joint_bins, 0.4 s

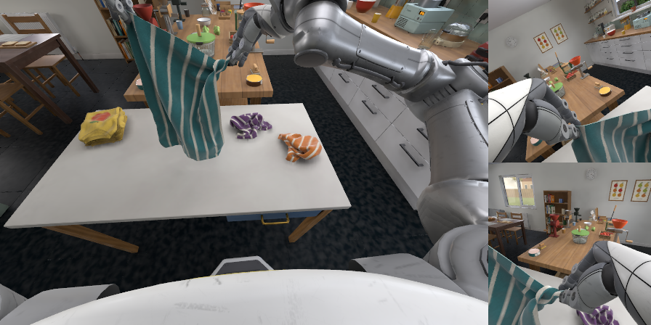R joints 75 54 -46 130 56 -73 99, 603 -18 1237, 11 58 -81, 99 4 16, 0, tips 17 41 135, 25 53 135, 6 53 135, -11 51 132. L joints 76 69 -29 123 76 -87 61, 606 205 1329, 22 -21 -95, -95 18 -26, 0, tips 17 -44 136, 26 -56 136, 6 -54 136, -12 -51 131. Torso joints 721. Base. Camera 130 -6 1412, 60 -5 -80, -9 -100 0

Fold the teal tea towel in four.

90 116 132 135 89 149 155 0 128 128 128 128 128 128 128 128 128 128 128 128 139 121 120 128 123 119 131 0 128 128 128 128 128 128 128 128 128 128 128 128 128 128 128 128
